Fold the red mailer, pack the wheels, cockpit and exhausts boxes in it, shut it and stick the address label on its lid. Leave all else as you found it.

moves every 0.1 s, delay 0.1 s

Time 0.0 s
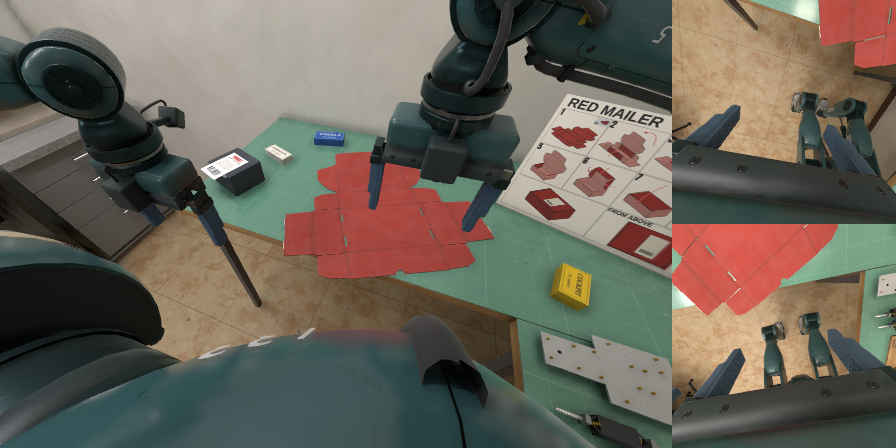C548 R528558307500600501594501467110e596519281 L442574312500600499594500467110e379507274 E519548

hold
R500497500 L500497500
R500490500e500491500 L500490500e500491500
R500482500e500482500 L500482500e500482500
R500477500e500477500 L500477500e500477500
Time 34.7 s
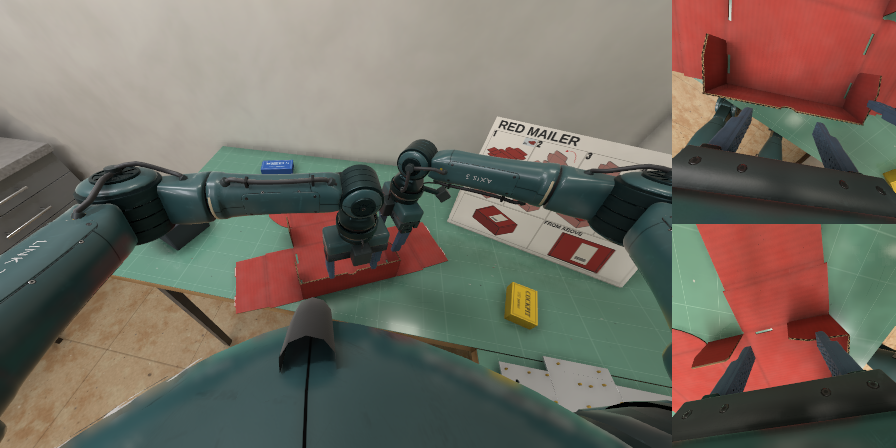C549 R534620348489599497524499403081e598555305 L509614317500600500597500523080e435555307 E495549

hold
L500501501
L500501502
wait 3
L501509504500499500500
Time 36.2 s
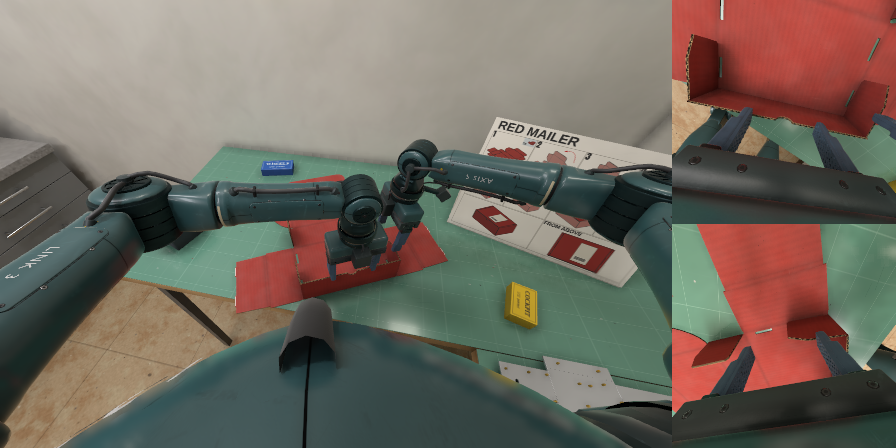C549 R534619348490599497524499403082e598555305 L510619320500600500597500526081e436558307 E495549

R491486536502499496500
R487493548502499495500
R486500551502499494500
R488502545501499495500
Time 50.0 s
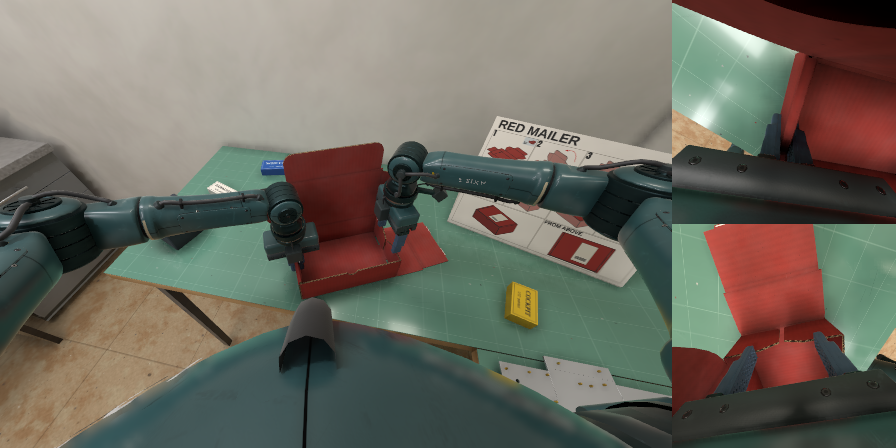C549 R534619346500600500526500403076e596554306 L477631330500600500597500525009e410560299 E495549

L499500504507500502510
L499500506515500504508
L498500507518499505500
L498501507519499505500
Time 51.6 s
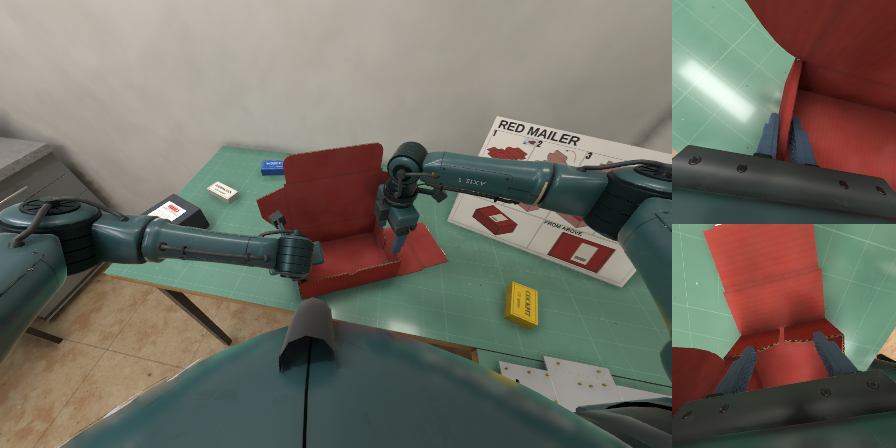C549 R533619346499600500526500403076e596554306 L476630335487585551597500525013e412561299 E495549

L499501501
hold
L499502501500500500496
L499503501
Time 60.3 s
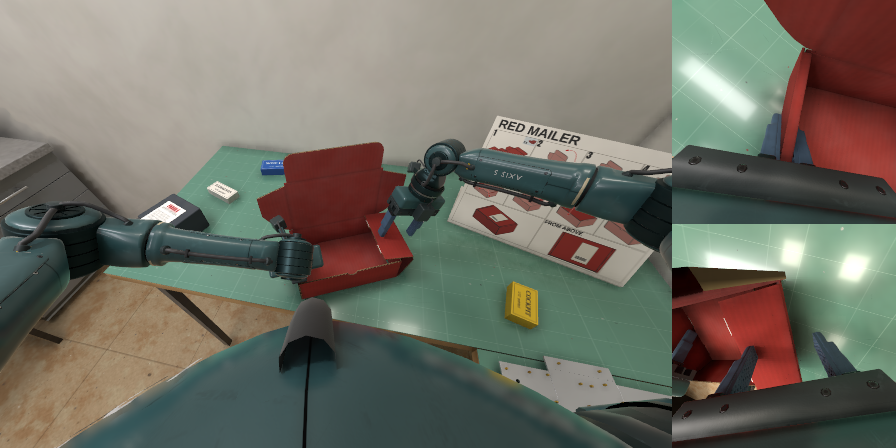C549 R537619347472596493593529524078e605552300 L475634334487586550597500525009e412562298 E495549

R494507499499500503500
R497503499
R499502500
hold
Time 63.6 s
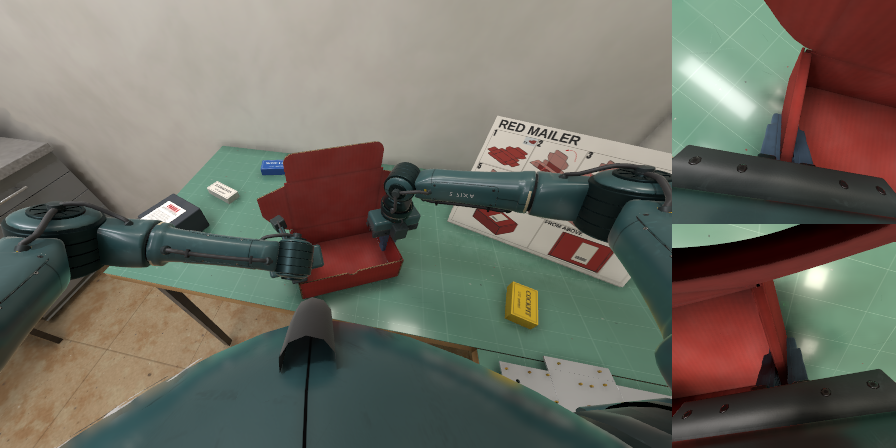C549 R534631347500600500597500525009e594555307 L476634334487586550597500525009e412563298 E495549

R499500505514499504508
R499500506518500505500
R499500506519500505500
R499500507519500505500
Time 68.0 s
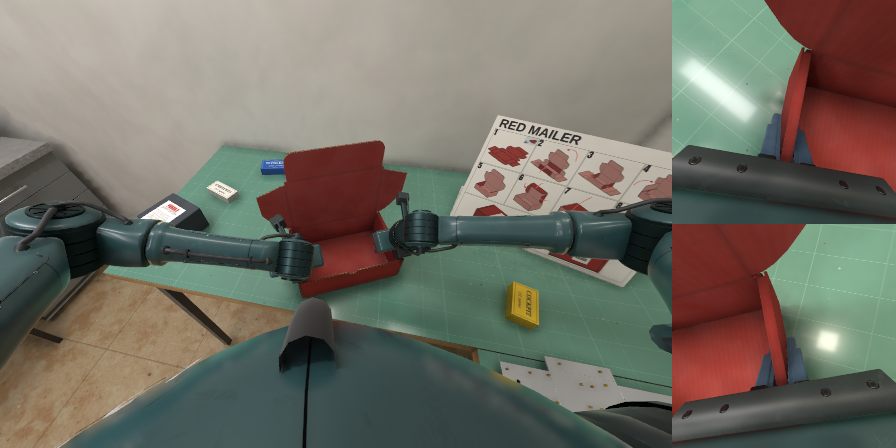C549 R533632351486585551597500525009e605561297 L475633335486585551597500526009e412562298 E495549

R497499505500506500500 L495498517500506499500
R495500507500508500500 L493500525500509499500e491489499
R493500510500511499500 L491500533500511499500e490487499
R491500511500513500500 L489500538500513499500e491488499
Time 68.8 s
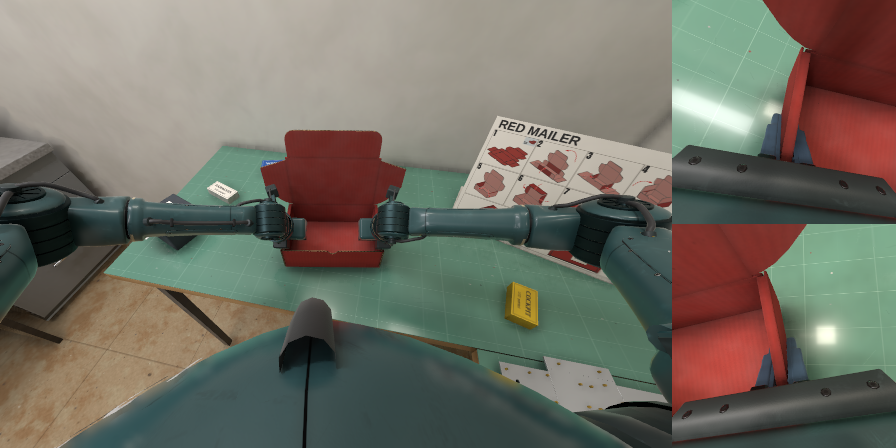C549 R528632358502585553600500496009e594565303 L469632359502585553600500496009e406554298 E495549

R489500509500512499500 L494500534500512499500
R491501508500510499500 L496499528501510500500
R493501506501507500500 L497499520501507500500
R496502503500504500500 L499501513501504499500
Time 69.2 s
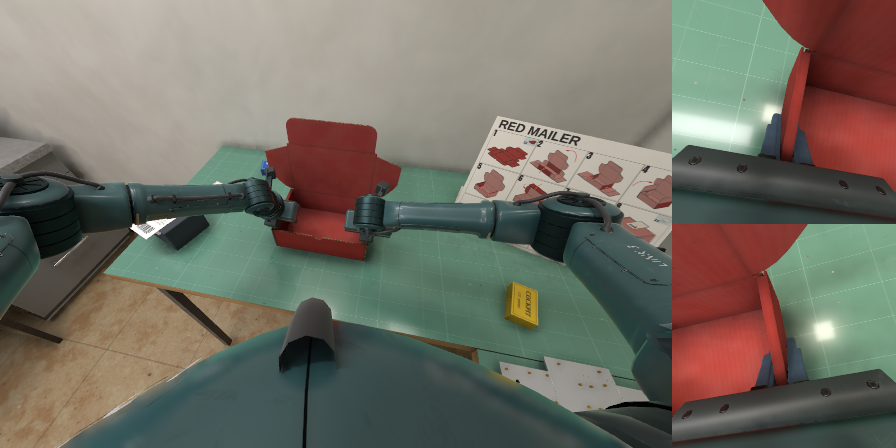C549 R523632362512585551597500477009e584567307 L466632373512585551597500477009e409553300 E495549

R498505501 L500504506500502499500
R499507500 L500506501
hold
L501502500
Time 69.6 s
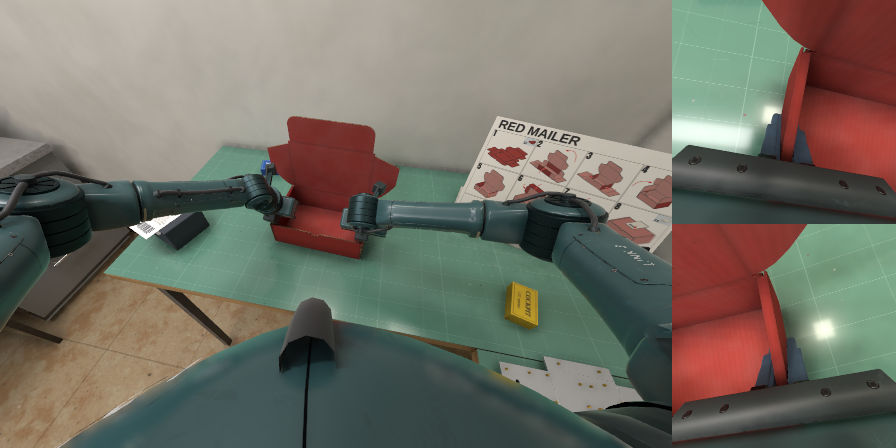C549 R522633363514585551596500474009e581568308 L465634377514585551596500473009e411554300 E495549

hold
hold
R500500500500500500500
hold
L501501500
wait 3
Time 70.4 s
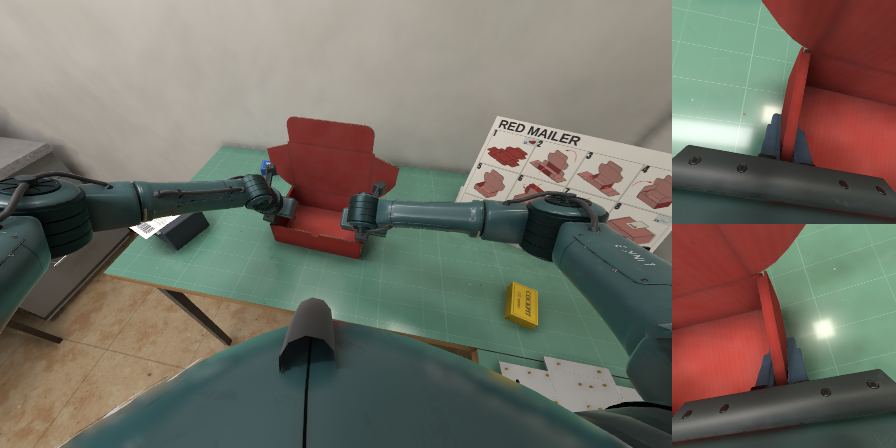C549 R522633363514585550596500473009e581568308 L465634377514585550596500473009e411554300 E495549

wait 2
R500500500500500500540 L501501500501500500540
R500500500500500500540 L501501500501500500540
R500501500500500500540 L501501500501500500540
R500501500500500500540 L499502500500500500540
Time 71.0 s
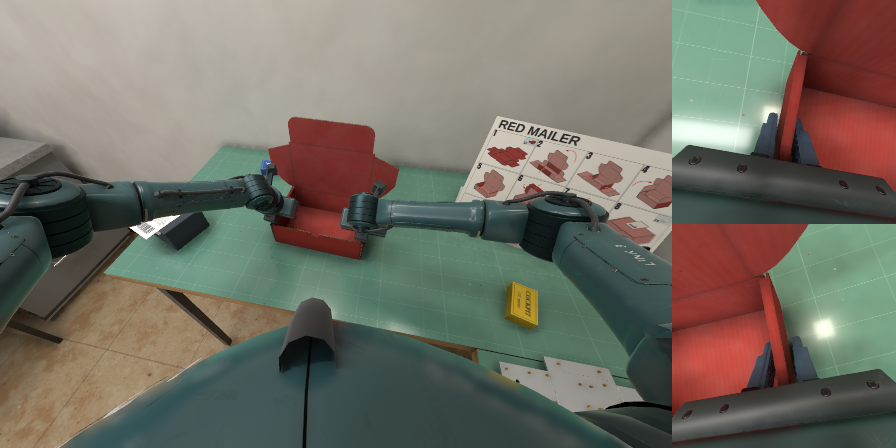C549 R522633363514585550596500473031e581568308 L465634377514585551596500473028e411554300 E495549

R501501500500500500540 L499502500500499500540
R501501500500500500537 L499502500501499500540
L499502500501500500536
L499502499500500500500
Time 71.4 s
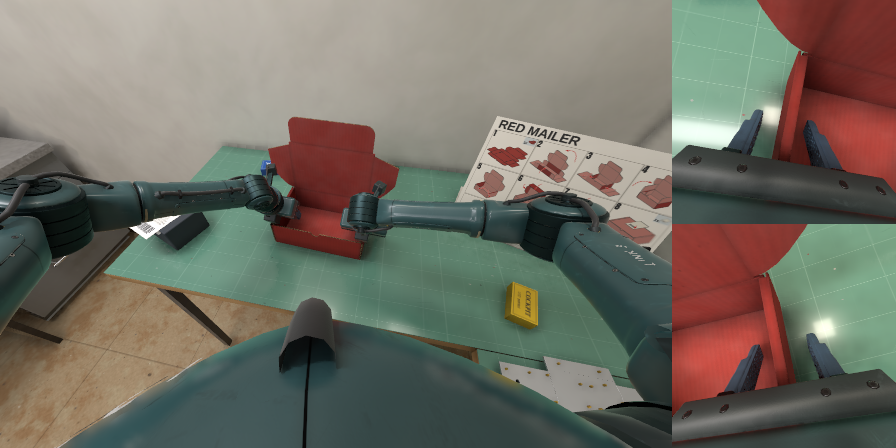C549 R522633363513585550596500473063e582568308 L465634377514585551596500474059e411554300 E495549

hold
hold
L499502500
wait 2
R500501501 L499501500
R500500502501499500500 L499497501500499500500
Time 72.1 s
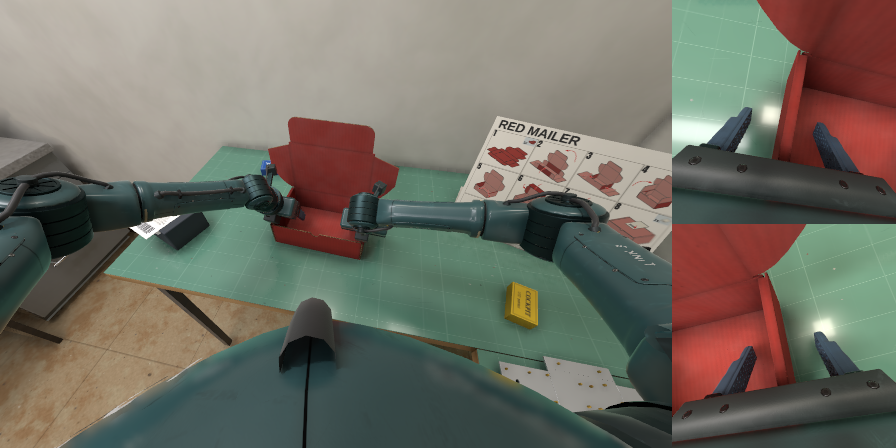C549 R522633363514585550596500473077e581568308 L465634377514585551596500473082e411554300 E495549

R500491503499498500500 L499488501498499500500
R500479504497499501500 L499477501496499501500
R500466503493499502500 L499465501494499502500
R503460501491499502500 L498460500491500503500
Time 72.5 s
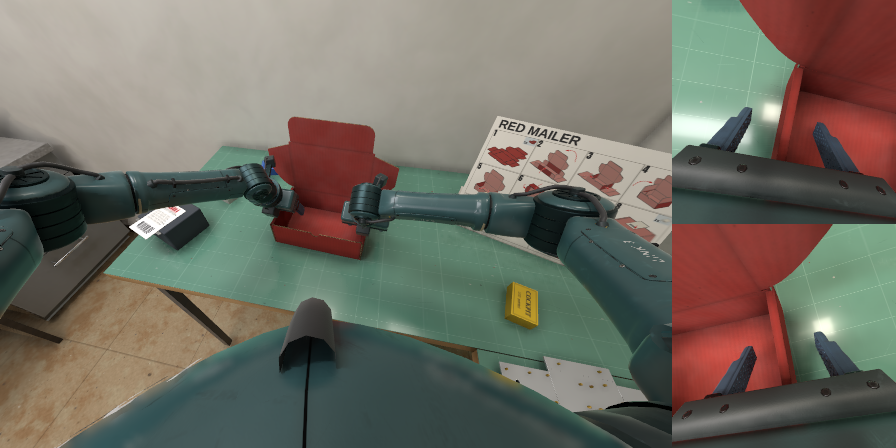C549 R522627364512587548597500475077e582565309 L465627377513587547597500475082e410551301 E495549

R511462500492499502500 L492463501491504502500
R520471498493498502500 L483473500493508502500e492483498
R532485496496497501500 L472487501497512501500
R542496494498496500500 L465497501500515500500
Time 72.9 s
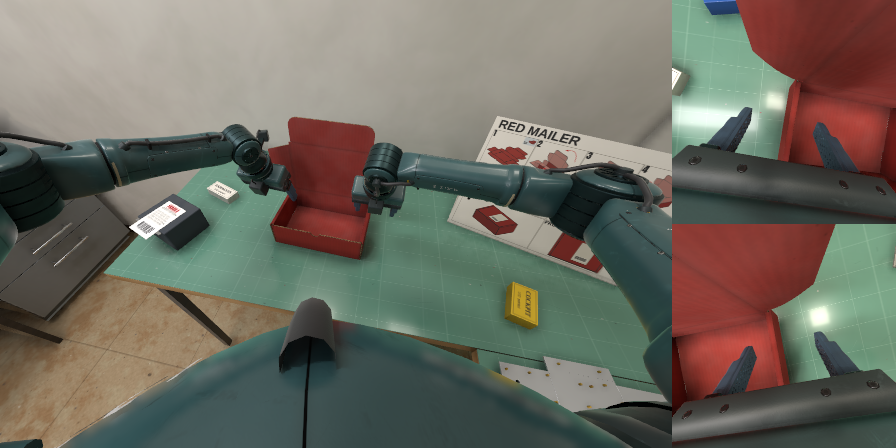C549 R530613363508592538598501478077e592556308 L458613377514592536594500465082e406542300 E495549

R549502493500496500500 L460505501501517500500
R551504493501495500500 L458506501501518500500
R551505493501495500500 L458507500501519499500
R551505492501495499500 L458507500502519499500
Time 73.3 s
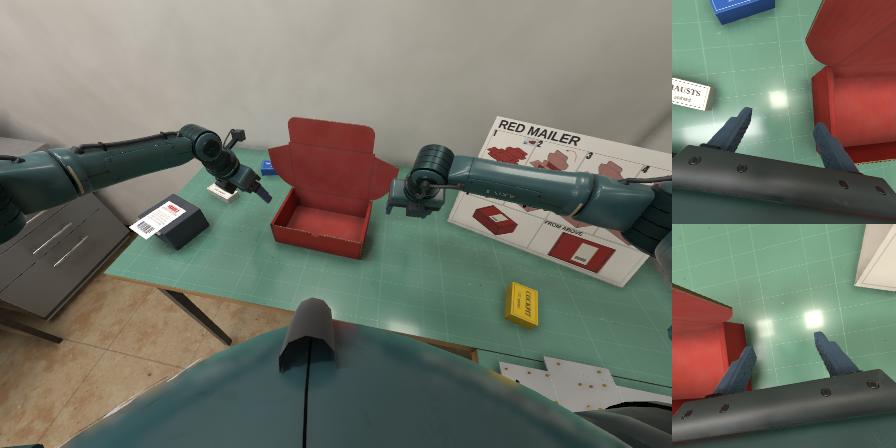C549 R549614361506592539599501484077e605554299 L443615378522592533583500445082e399545295 E495549

R552504493501495499500 L457507500502519499500
R552504493501495500500 L458507500502518500500e494508495
R551505493501496500500 L459507500501516500500
R551505492501496500500 L463506500501513500500
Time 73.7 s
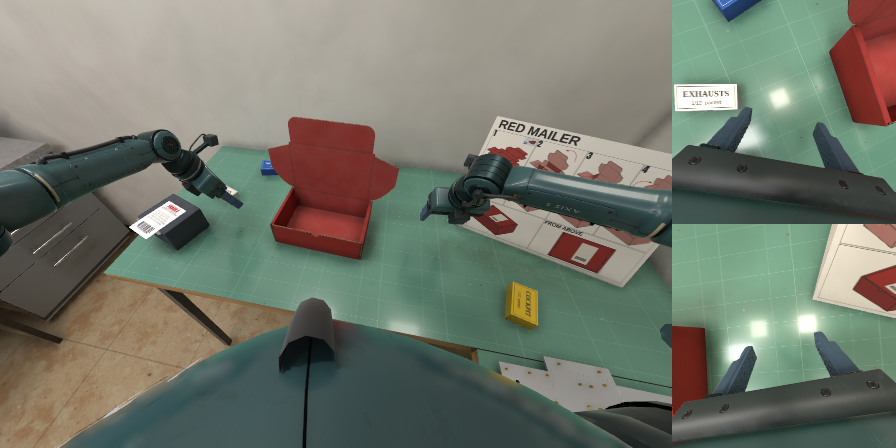C549 R571615357503591541600500492077e619551285 L426617378532590528566500425082e394550291 E495549

R551504493501495500500 L471504500501509499500
R552504493501495500500 L481503500500506500500
R552505493501496500500 L491502500
R551505493501497500500
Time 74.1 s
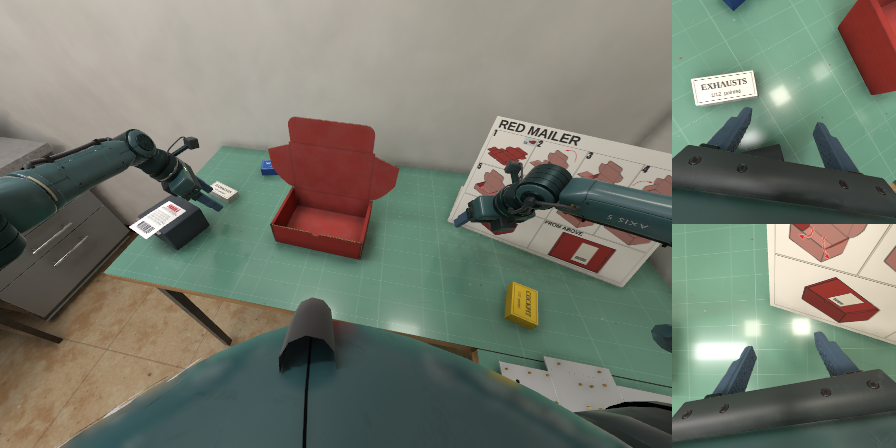C549 R595617354500590543600500499077e629546267 L415619378536590524556500417082e395553291 E495549

R548504493501497500500
R543503494501497500500
R532503495
R521502497500499500500
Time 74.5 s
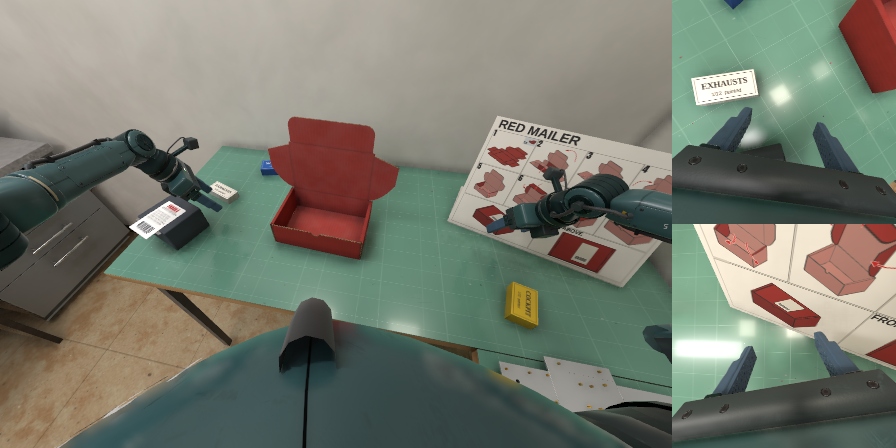C549 R612619351498590544600500503077e632543261 L415619378536590524556500417082e395553291 E495549

R510501499
hold
hold
hold
hold
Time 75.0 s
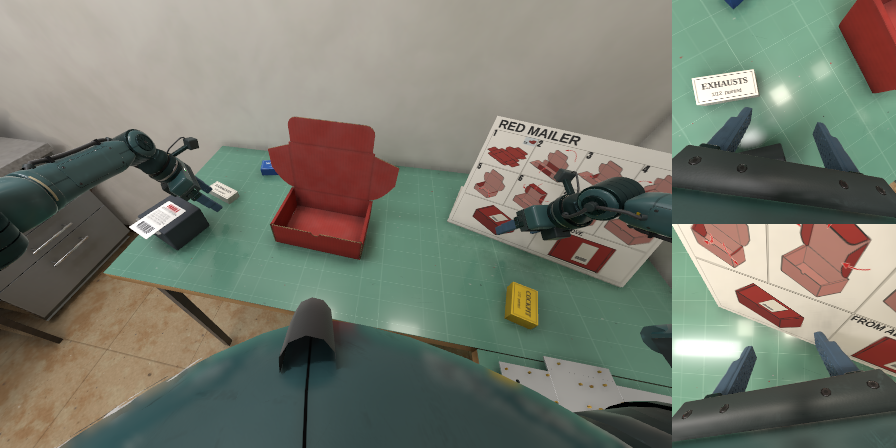C549 R615619351498590544600500504077e632543259 L415619378536590524556500417082e395553291 E495549

R499499499 L499500500
hold
R499499499 L499500499
hold
hold
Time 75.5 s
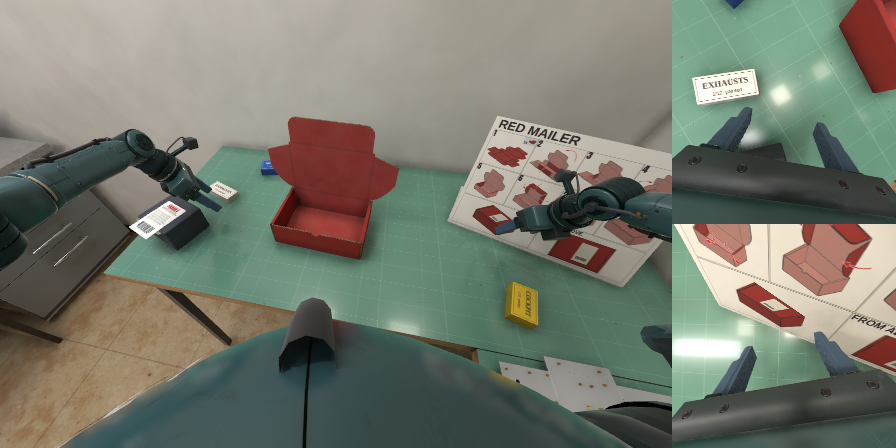C549 R615619350498590544600500504077e632543259 L414619378536590524556500417082e395553291 E495549

hold
B500501499
B502504495
B504509489
B506514483
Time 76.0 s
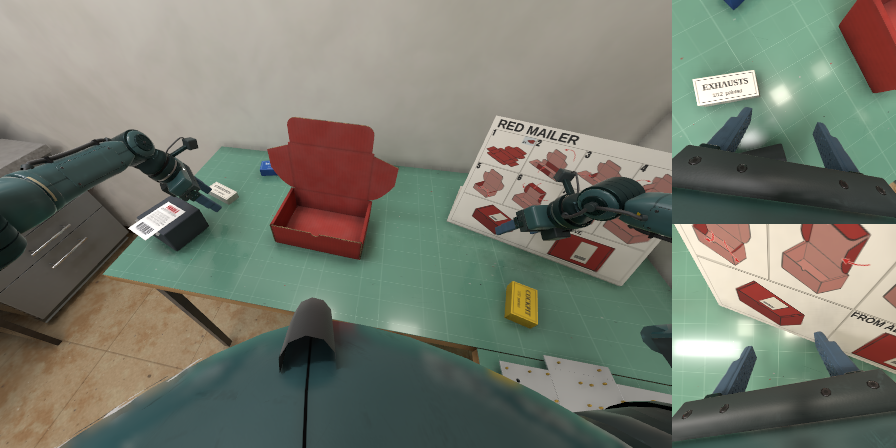C549 R615619350498590544600500504077e632543259 L414619378536590524556500417082e395553291 E495549

B507519477
B509523472
B511526467
B513529464
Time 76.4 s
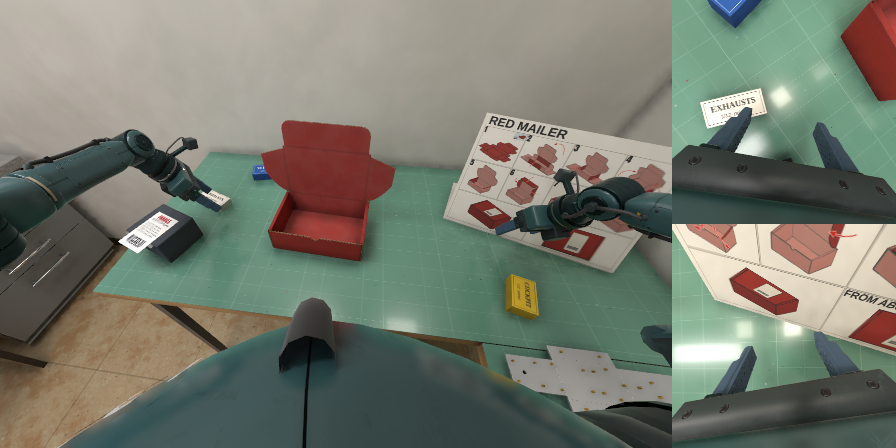C549 R615619350498590544600500504077e633543260 L414619378536590524556500417082e395553289 E495549

B514532460
B515535457
B516536454
B516537453
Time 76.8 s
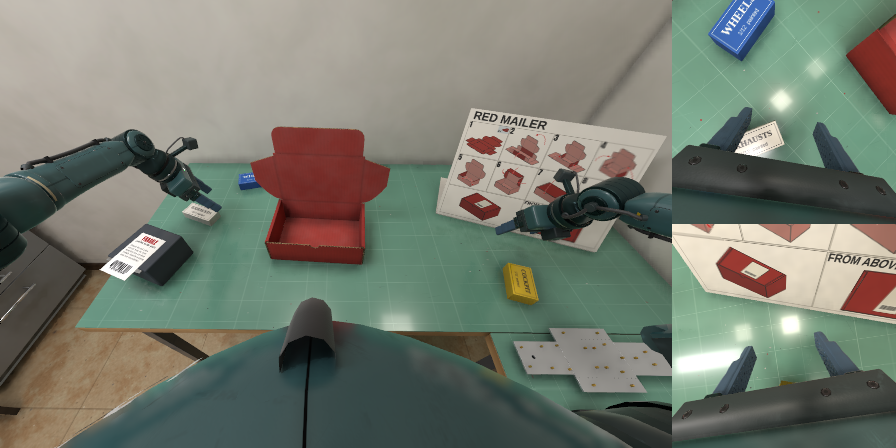C549 R615619350498590544600500504077e634543260 L414619378536590524556500417082e396553289 E495549

B516538453
B516538453
B516537454
B516535455
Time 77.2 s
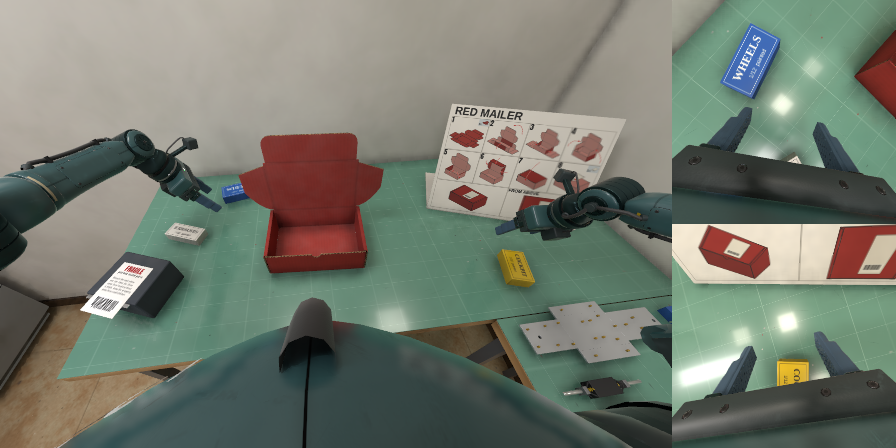C549 R615619350498590544600500504077e634543260 L414619378536590524556500417082e396553289 E495549

B515533458
B513531461
B512528465
B510525469
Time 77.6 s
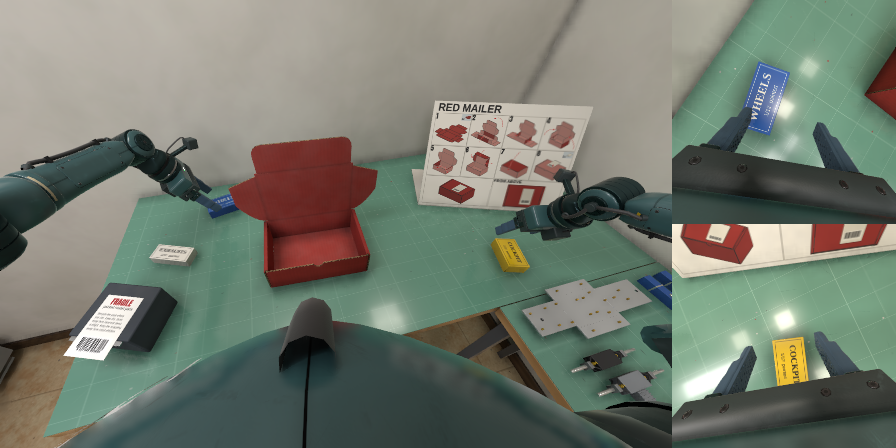C549 R615619350498590544600500504077e633543260 L414619378536590524556500417082e396553289 E495549

B509521474
B507517479
B505512485
B503507490
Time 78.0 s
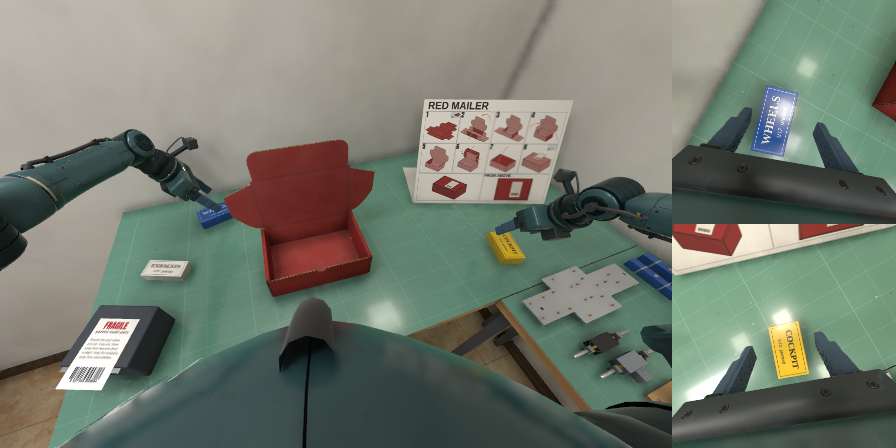C549 R615619350498590544600500504077e632543258 L414619378536590524556500417082e395553291 E495549

hold
hold
hold
hold
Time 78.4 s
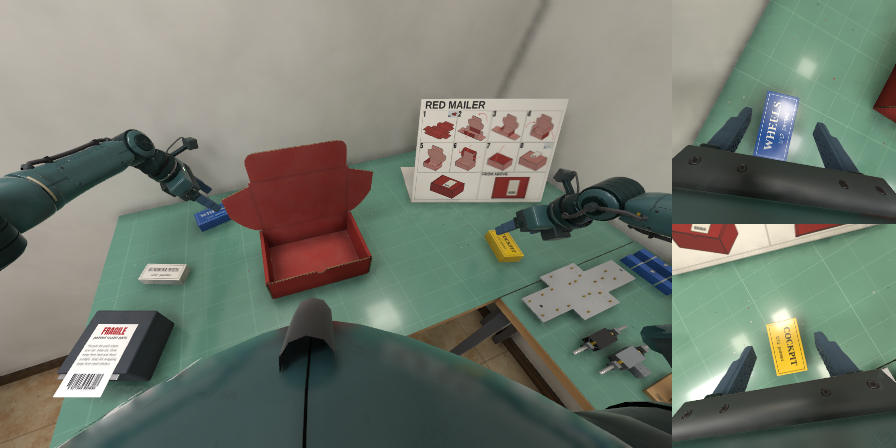C549 R615619350498590544600500504077e632543258 L414619378536590524556500417082e395553291 E495549

R500501500 L499502500
R500509500 L497509500
R499518500500499500500 L495518500500501500500
R499527500 L495527499
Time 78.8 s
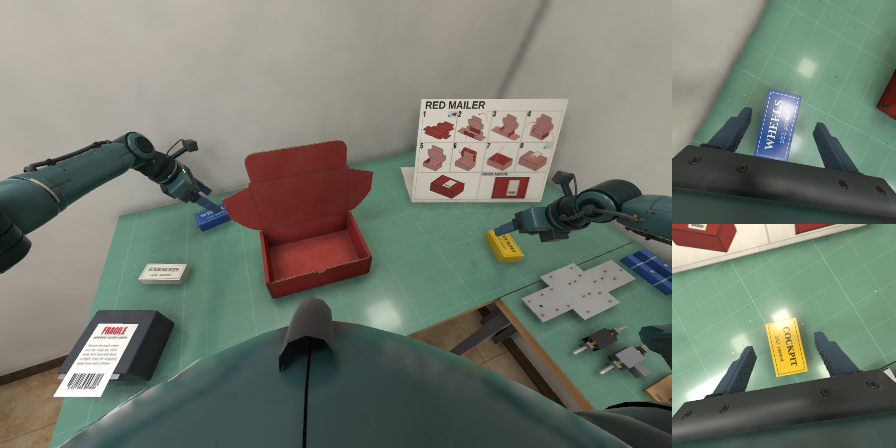C549 R615621350498590544600500504077e632543259 L413621378536590524556500417082e395553291 E495549

R499531500 L496532499
R500527500 L497528500
R500518500 L499519500
R500509500 L500509500
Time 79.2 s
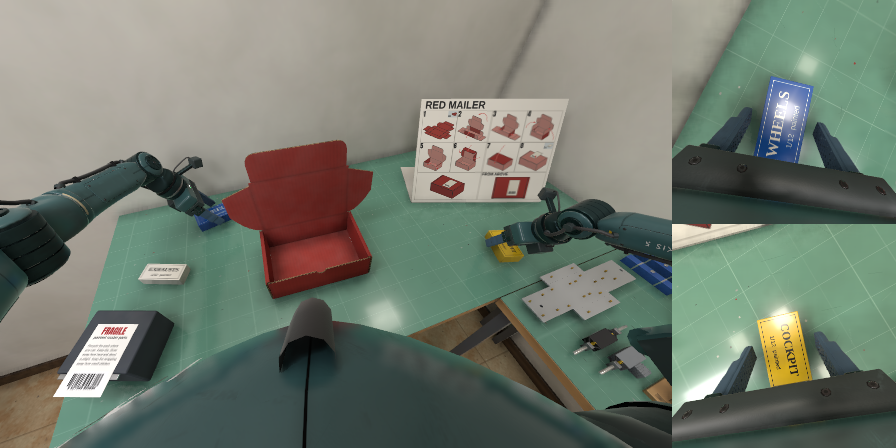C549 R615632350498590544600500505077e631547262 L412633377536590524556500417082e401560293 E495549

hold
hold
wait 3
R501500500
hold
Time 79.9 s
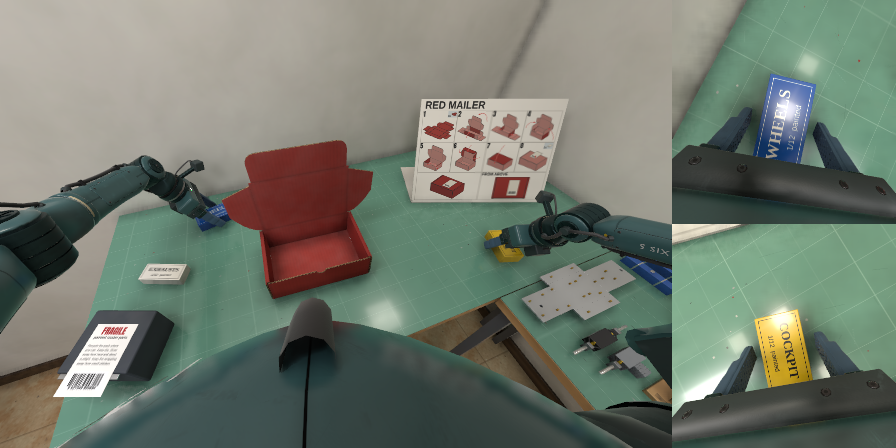C549 R615634351498590544600500505077e630547263 L412634377536590524556500417082e402561294 E495549

hold
hold
R500500500500499500494 L500500500500501500494
hold
R500500500500500500494
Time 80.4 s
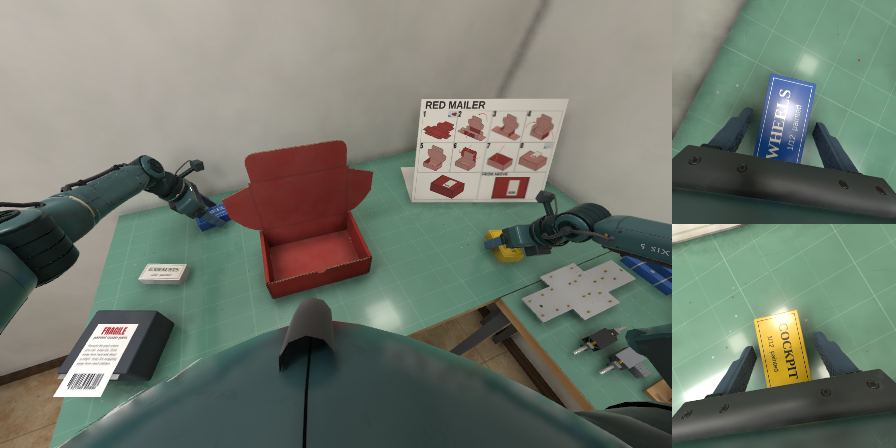C549 R615634351497590544600500506072e630547263 L412634377536590524555500416076e403561294 E495549

R500500500500501500494 L500500500500500500494
hold
R500500500500500500494 L500500500500500500494
hold
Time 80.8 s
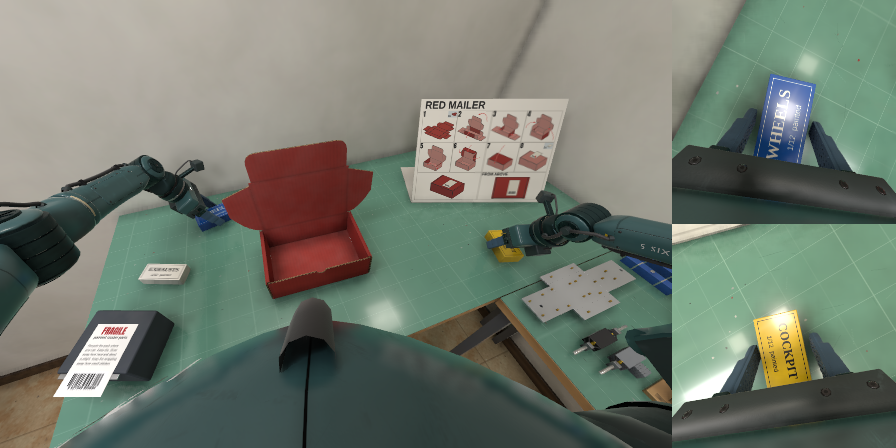C549 R615634351498590544600500505061e630547263 L412634377536590524555500416065e403561294 E495549

R500500500500500500494 L500500500500500500494
hold
R500500500500500500494 L500500500500500500494
hold
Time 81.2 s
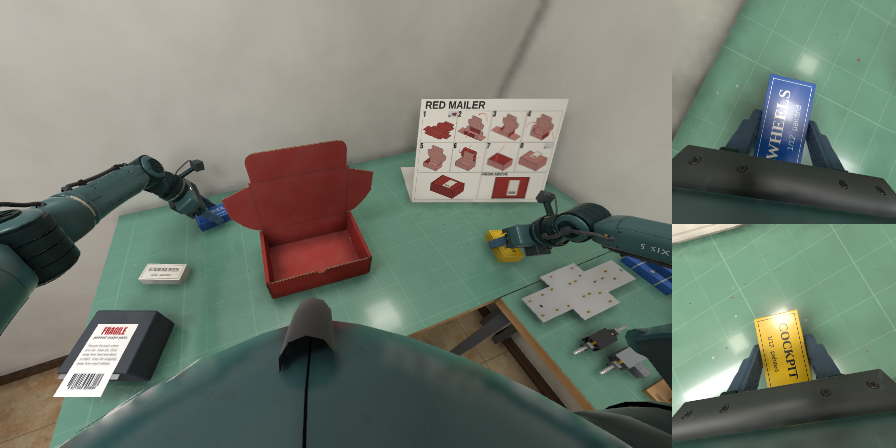C549 R615634351498590544600500505052e630547263 L412634378536590524555500416056e403561294 E495549

hold
hold
R500500500500500500494 L500500500500500500494
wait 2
R500494500 L500493500
R500487499 L500485499500499500500
R500480500 L501475494501497500500
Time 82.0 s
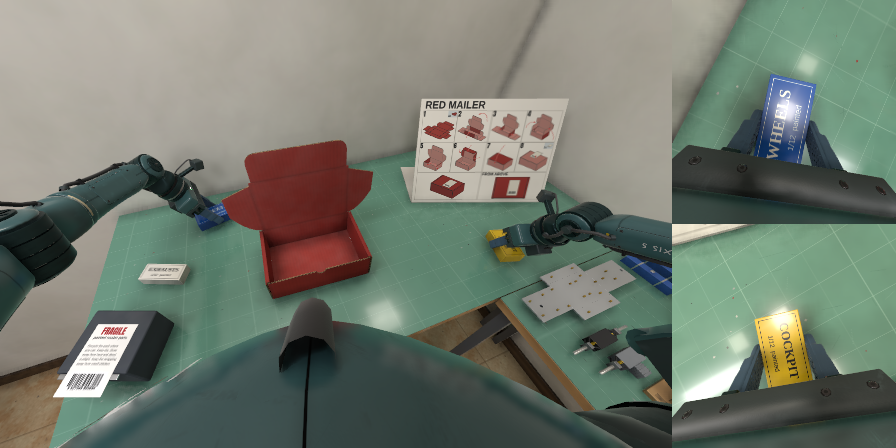C549 R615632350498590543600500505051e631547262 L412632377536590524555500417056e400560293 E495549

R500477500 L502473486501495500500e463480477
R500480500 L504477476500491499500
R500485500 L506484467499488499500
R500491501 L508489459500486499500
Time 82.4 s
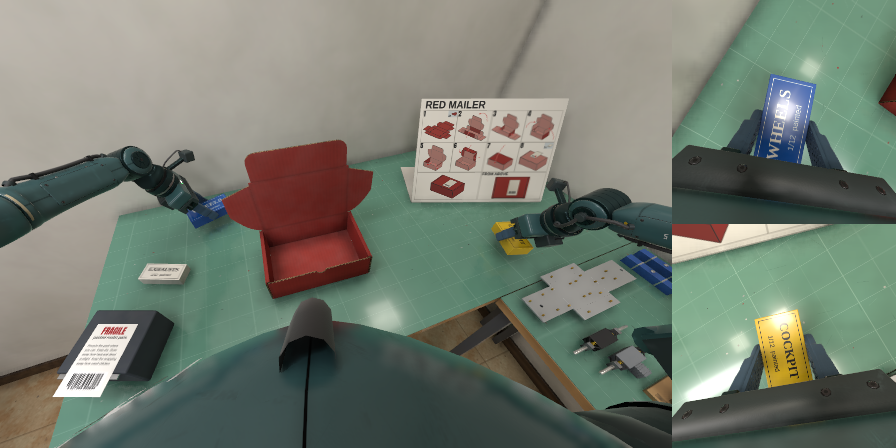C549 R615624350498590544600500505051e632544260 L413623370533590528564500423056e388553285 E495549

R500496500 L509492454500484499500
L510493450500483499500
L511493450500482499500e478487461
L510494450500482499500e483489464
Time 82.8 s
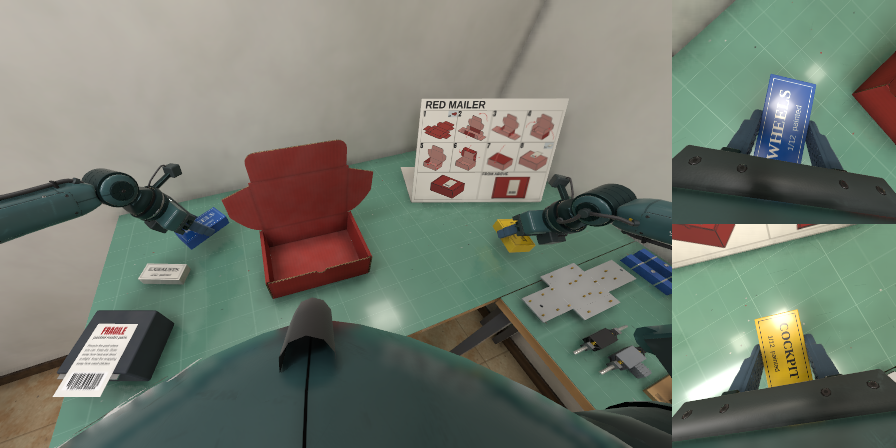C549 R615622350498590544600500505051e632544259 L416620350526590536580501440056e374547267 E495549

L510494449499482499500e486491465
R500500500 L511494451499482499500
L513494455499482500500
L519494466500482500500
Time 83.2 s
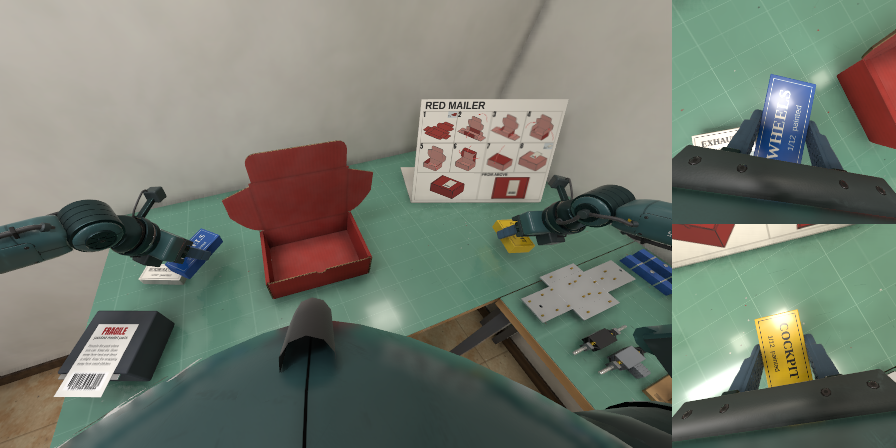C549 R615623350498590544600500505051e632544260 L420617330516590541593500464056e368544252 E495549

L527494480500482499500
L536494496499482499500
L543494508499482500500
L547493514500482500500e528512560
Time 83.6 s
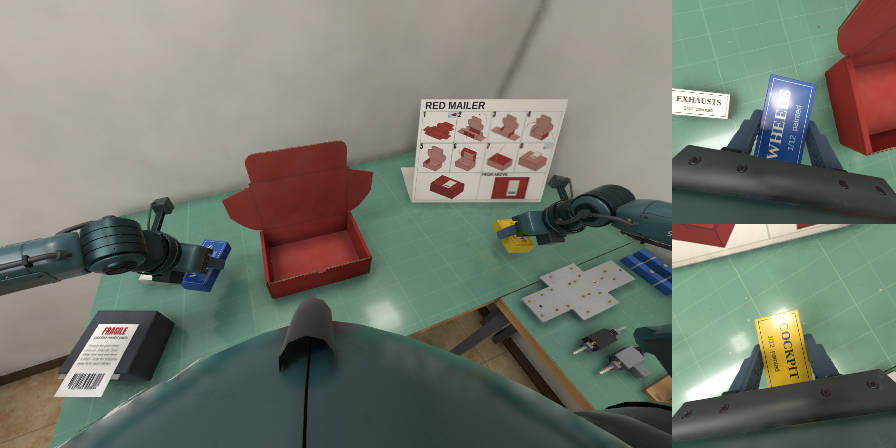C549 R615623350498590544600500505051e632544260 L433615323505590543599500489056e369546255 E495549

L548493515500482499500e535511560
L548493516500483499500e541510557
L549493516500485500500e545510552
L547492515501488500500e548507545
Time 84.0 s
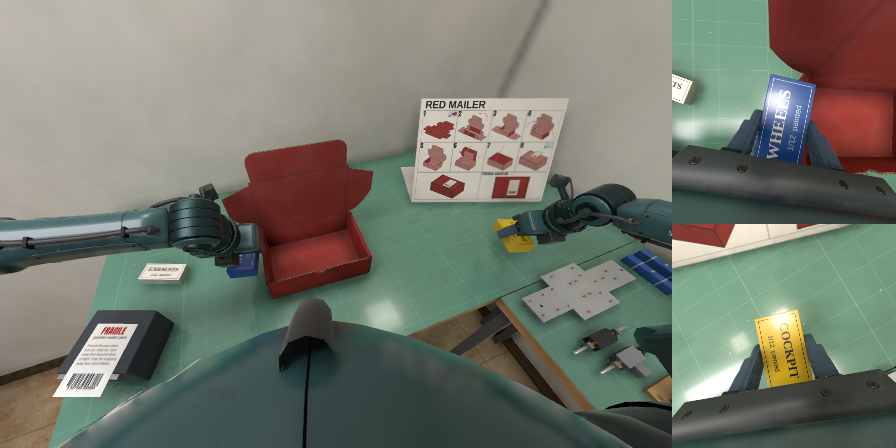C549 R615622350498590544600500505051e632544259 L455611330492590543599500517056e388552285 E495549

L544493513501490500500
L535495511500493499500
L524497507500496499500
L513498504500498500500
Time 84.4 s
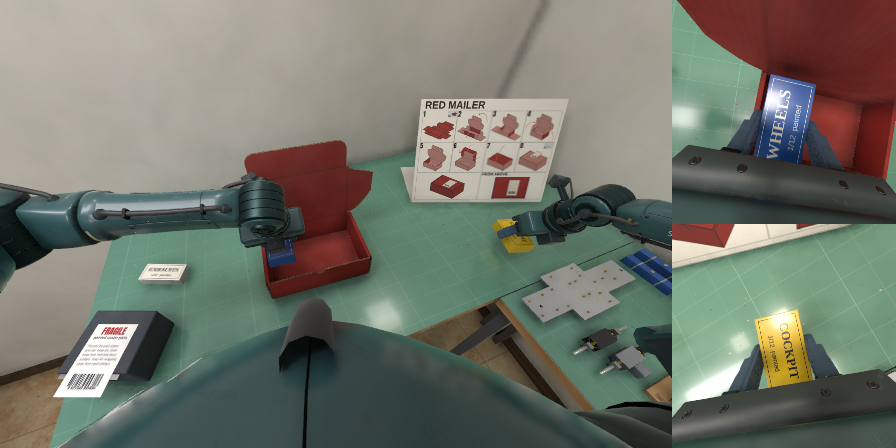C549 R615623350498590544600500505051e632544259 L470609335488590542596500528056e403554296 E495549

hold
hold
hold
L499509499
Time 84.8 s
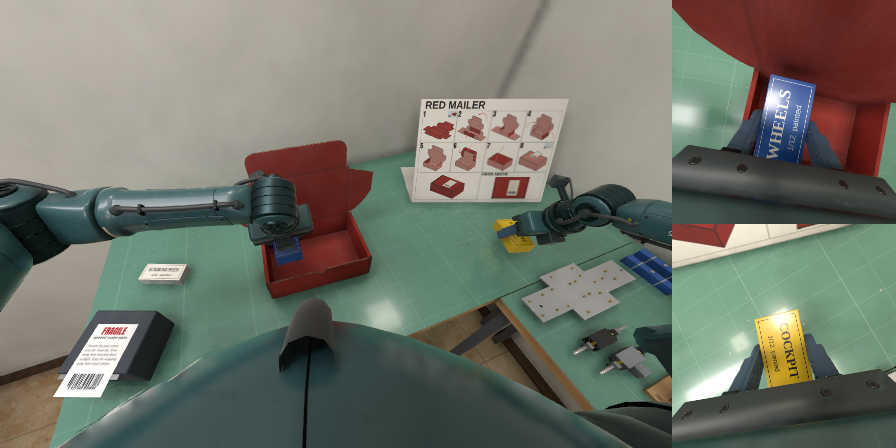C549 R615623350498590544600500505051e632544260 L471609335487590542596500529056e405554297 E495549

L500520500
L500535500500499500500
L500543500e504519496
L500543499e504518496
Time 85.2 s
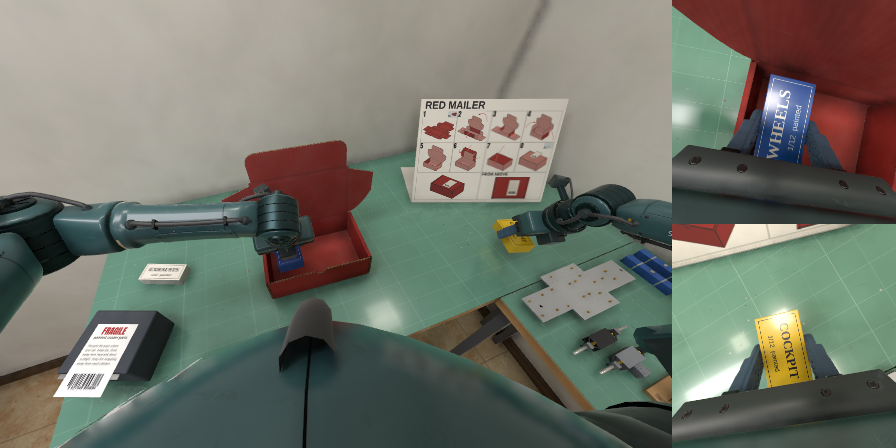C549 R615623350498590544600500505051e632544260 L471620335487590542596500529056e406558296 E495549

L500536499e504515497
L500524499
L500513500
L500505500
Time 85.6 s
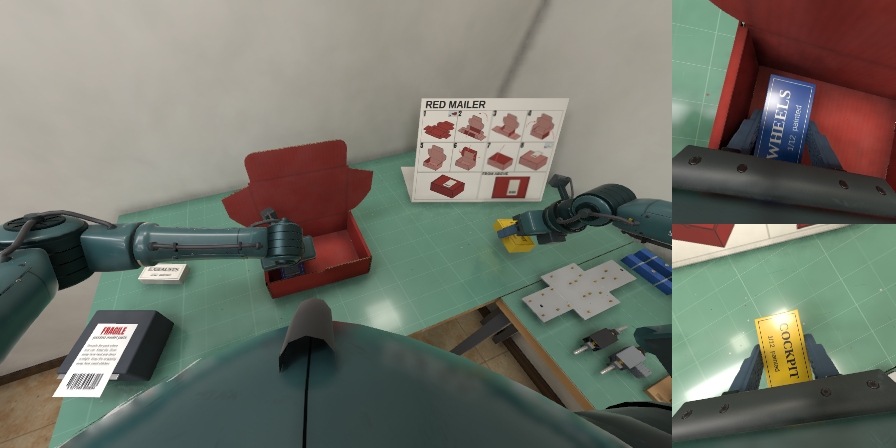C549 R615622350498590544600500505051e632544259 L471633335487590542596500529056e407565295 E495549

hold
hold
L500500500
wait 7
R493499499500499500500 L500500500500500500510
R484498499 L500500500500500500508
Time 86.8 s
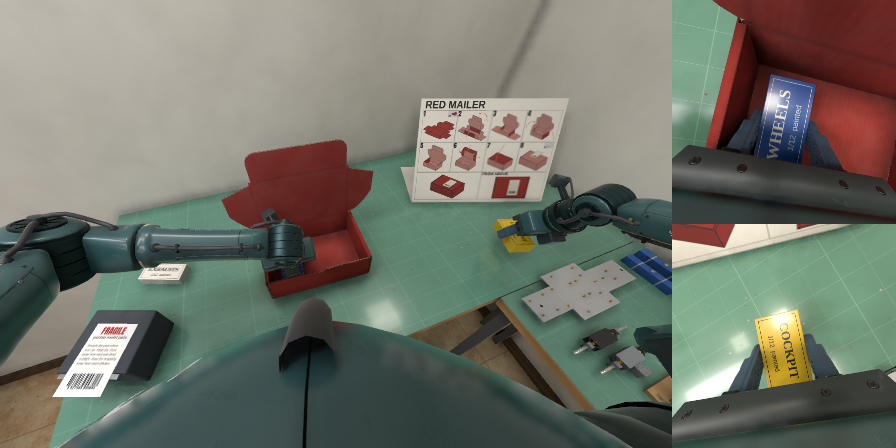C549 R615622350498590544600500505051e632544259 L471633335487590542596500529057e408565295 E495549

R470496498500498500500
R460495497500497500500
R452494497500497500500 L500498500
R449494497500497500500 L500494500
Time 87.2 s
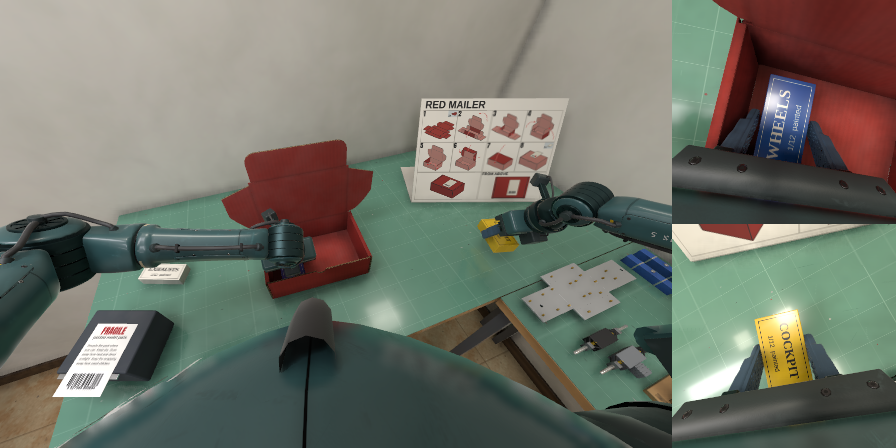C549 R599621349496590544600500509051e631545262 L471633335487590542596500529064e408565295 E495549

R447494496500497500500 L500483500
R447494496500497500500 L499472500
R447494496500496500500 L498463499
R447494496500496500500 L495458500e490478502
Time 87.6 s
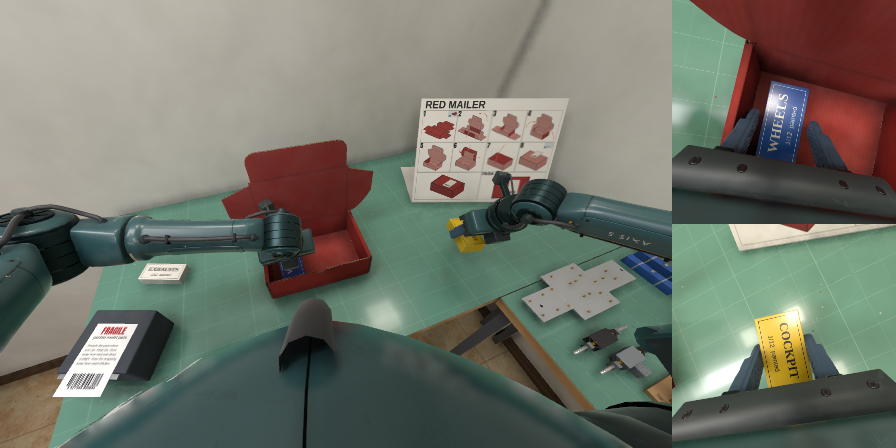C549 R576618348494590543599500513051e627549270 L471622335487590542596500529064e406561296 E495549

R447494496500497500500 L484464499e481478496
R447493496500497501500e482510530 L472475498500500500500e472482487
R447493496500497500500e479509531 L459487496e464488478
R447493496500496500500 L451495496e461490470
